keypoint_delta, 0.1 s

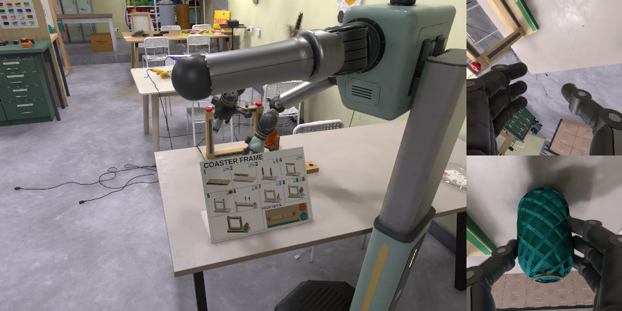R 62 764 1272, -44 89 -13, 29 0 -96, 55, tips 0 -35 145, 23 32 146, 0 37 147, -23 31 146. L -49 488 1112, -24 81 53, -34 44 -83, 40, tips 0 30 145, 23 -28 146, 0 -28 146, -23 -27 147. Base. Camera 1594, 0 49 87, 100 -1 0

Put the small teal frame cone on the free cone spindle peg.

R500475500504500486496500515t500516497i500491499m500486498r500493499 L500500500499502496502498504t500500500i500500500m500499500r500500500 B500500500
